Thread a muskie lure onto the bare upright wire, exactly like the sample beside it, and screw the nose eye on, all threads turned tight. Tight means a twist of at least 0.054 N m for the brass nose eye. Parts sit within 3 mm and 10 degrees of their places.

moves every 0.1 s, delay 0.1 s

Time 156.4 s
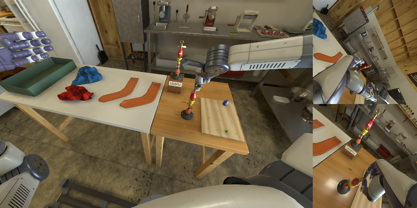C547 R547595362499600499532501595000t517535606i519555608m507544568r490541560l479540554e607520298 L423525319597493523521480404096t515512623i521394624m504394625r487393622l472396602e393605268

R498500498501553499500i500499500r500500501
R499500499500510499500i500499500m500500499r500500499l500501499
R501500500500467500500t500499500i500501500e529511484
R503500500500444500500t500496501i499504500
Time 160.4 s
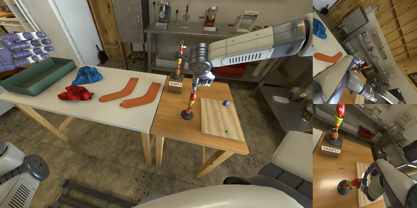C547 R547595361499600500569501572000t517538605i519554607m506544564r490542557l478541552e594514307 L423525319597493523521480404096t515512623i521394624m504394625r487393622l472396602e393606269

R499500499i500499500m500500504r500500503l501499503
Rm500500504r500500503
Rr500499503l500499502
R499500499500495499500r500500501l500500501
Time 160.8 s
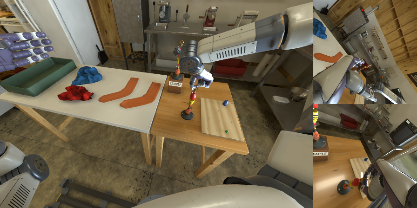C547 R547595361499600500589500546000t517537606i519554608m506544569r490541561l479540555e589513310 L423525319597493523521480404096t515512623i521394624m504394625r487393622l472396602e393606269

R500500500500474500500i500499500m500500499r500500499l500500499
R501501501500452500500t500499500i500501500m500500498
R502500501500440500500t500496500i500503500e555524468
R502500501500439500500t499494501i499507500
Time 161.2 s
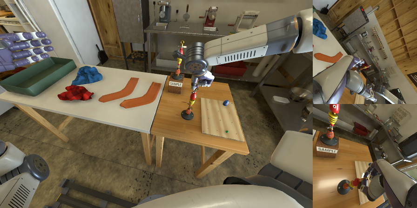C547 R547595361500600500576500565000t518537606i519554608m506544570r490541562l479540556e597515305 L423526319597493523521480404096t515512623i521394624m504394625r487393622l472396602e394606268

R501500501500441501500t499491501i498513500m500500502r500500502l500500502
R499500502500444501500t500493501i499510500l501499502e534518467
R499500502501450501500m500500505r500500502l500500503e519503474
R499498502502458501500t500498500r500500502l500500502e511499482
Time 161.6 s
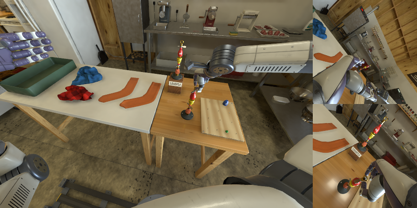C547 R547595362500600498503502600010t517529607i517565608m507544570r490541562l478539556e615525292 L423525319597493523521480404096t515512623i521394624m504394625r487393622l472396602e393605269

R499499501501461501500r500500502l500500502
R500499502501463501500
R500500502501463501500r500499501
R500500501500463500500
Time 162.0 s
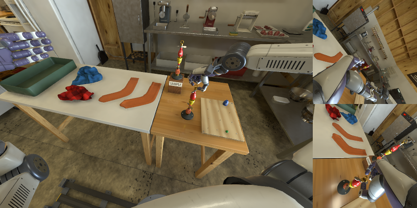C547 R546595362500600499446501584014t517526607i518568608m507544574r490541565l479539559e619528288 L423525319597493523521480404096t515512623i521394624m504394625r487393622l472396602e393605269

R499500501500461500500
R498500501500457500500
R498500500500454500500t501501500i500498500
R498500500500449500500t500505500i500495500
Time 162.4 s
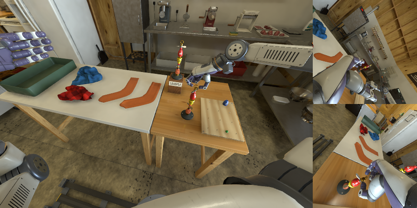C547 R546595363501600500407501537015t517526607i518568608m507544574r490540566l479539559e618534293 L423525319597493523521480404096t515512623i521394624m504394625r487393622l472396602e393605269

R498500500500444501500i500495500
R497500500500451501500t500504500i500494500
R498500500500468501500i501494500
R500500499500495500500i501494500
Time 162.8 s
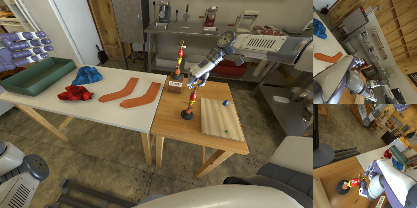C547 R546595362500600500404500473008t517530607i518563608m507544574r490540566l479539559e607533306 L423525319597493523521480404096t515512623i521394624m504394625r487393622l472396602e393605269

R502500499500523499500t500502500i501494500
R503500500500537499500t500503500i500494500
R502500500500538500500t500504499i500494499
R501500500500536500500t500504500i500499499
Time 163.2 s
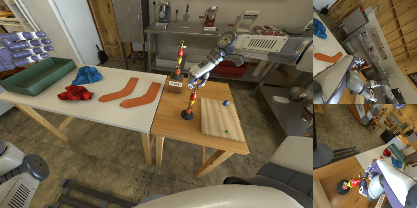C547 R546595362500600500401500484001t517533607i518556609m507544574r490540566l479539559e610534302 L423525319597493523521480404096t515512623i521394624m504394625r487393622l472396602e393605269

R502501501500536500500t501499499i501497498
R502501500500535500500t501503497i501494496m500500499r500501499l500500499
R502500500501534500500t502507495i502490494m500500497r500500497l501500497
R502500499501526501500t502511495i502488493
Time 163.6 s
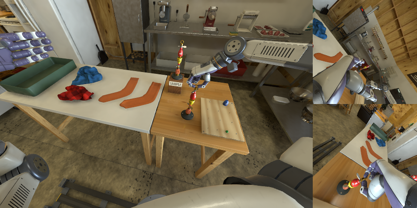C547 R546595362500600499404500527001t516534607i519556609m507544574r490540566l479539559e618534293 L423525319597493523521480404096t515512623i521394624m504394625r487393622l472396602e393605268

R501500499501513501500t503510495m500500497r500500497l501501497
R500500499500504500500m500500497r500500497
Rt502506497i498490494m500500497r500500497l500500498
R501499498m500500497r500500497l500500498
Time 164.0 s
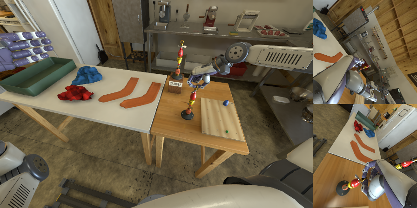C547 R546595362499600500416499554000t516539604i524552608m507544569r490540562l479540555e619533289 L423525319597493523521480404096t515512623i521394624m504394625r487393622l472396602e393605268

hold
Rt504502499i500496496m500500501r500500501l500500501
Rt504495501i499506499m500501503
Rt504491501i498512500m500500504r499501505l500499505
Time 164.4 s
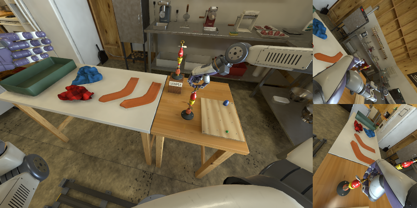C547 R546595362499600500416499554000t513538605i519553608m507544567r491540559l479540554e620533289 L423525319597493523521480404096t515512623i521394624m504394625r487393622l472396602e394605268

Rt504490502i498513500m500501504
Rt504491502i499510500r500501503l500500504
Rt501497501i500503500m499500502r500500502
Ri500499500m499499502
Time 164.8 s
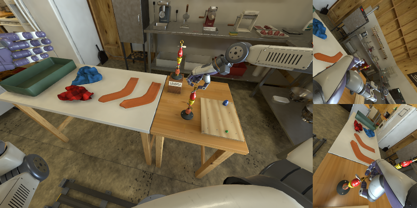C547 R546595362499600500416499554012t518528606i517566608m507545572r490541564l478539559e619533289 L423525319597493523521480404096t515512623i521394624m504394625r487393622l472396602e393605269

Rt499501500m500499502
hold
hold
hold
R499500500500485500500t500499500i500502500
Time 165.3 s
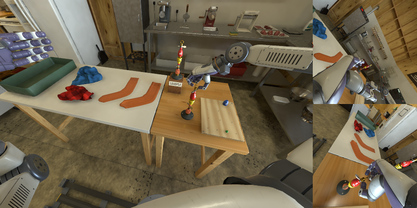C547 R546595362500600500416499554012t517528607i517566608m506544574r490541566l478539560e619533289 L423525319597493523521480404096t515512623i521394624m504394625r487393622l472396602e393605269

R499500500500470499500
R499501501500462500500
R498500501500464500500t500505500i500495500
R498500500500477501500
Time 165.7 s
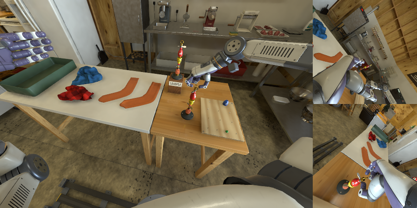C547 R546595362500600500402500517013t517527607i517567608m506544574r490541566l478539560e617534294 L423525319597493523521480404096t515512623i521394624m504394625r487393622l472396602e393605269

Ri500495500
R501500499500498500500i500495500
Ri500495500
Rt500501500i500495500
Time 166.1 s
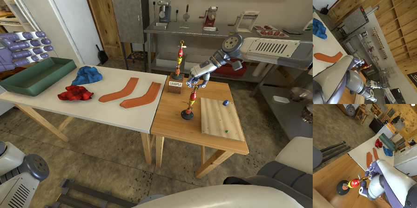C547 R546595362500600500400500503005t517532607i518560608m506544574r490541566l478539560e614534298 L423525319597493523521480404096t515512623i521394624m504394625r487393622l472396602e393605269

Rt500503500i501495500
Rt500504500i501495500
Ri501495499
Rt500503499i500496499
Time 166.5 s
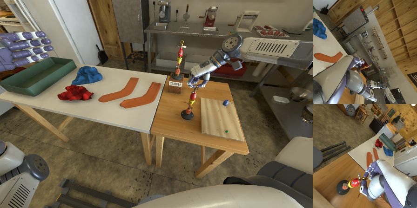C547 R546595362500600500400500503000t517535607i519554608m506544574r490541566l478539560e614534298 L423525319597493523521480404096t515512623i521394624m504394625r487393622l472396602e393605269

Rt500503500i500499500
Rt500503500
Rt501500498i501497498
Rt501504496i501493496m500500497r500500498l501500498
Rt502508495i502490494r500500497l501500497
Rt501509495m500500497
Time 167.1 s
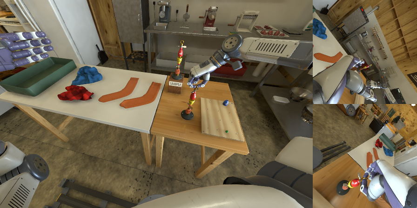C547 R546595362500600500400500503000t517537606i519553608m507544573r490541564l479539559e614534298 L423525319597493523521480404096t515512623i521394624m504394625r487393622l472396602e393605269

R501500501500502500500i502489494m500500497r500500497l501500497
R501500501500511500500t502510495m500500497r500500497
R501500501500521500500i502489493m500500497l500500498
R502500500500527500500m500500497r500501497l500500498
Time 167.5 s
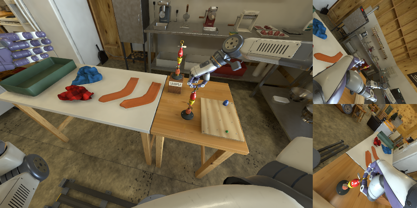C547 R546595363500600500401500512000t517537607i520553609m507544569r490540561l479539555e615534297 L423525319597493523521480404096t515512623i521394624m504394625r487393622l472396602e393605269

R502501500500527500500
R502501500500528500500m500500497r500501497l500501498
R502501500500526500500
R502501501500517501500t505511494m500500497r500501498l500501498
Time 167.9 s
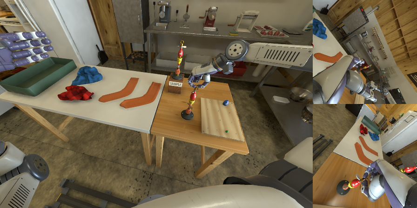C547 R546595362500600500410500544000t514536607i520554609m507544566r490541558l479540553e619533291 L423525319597493523521480404096t515512623i521394624m504394625r487393622l472396602e393605269

hold
hold
Rt507512494m500501499r499501499l500501499
hold
R501501501
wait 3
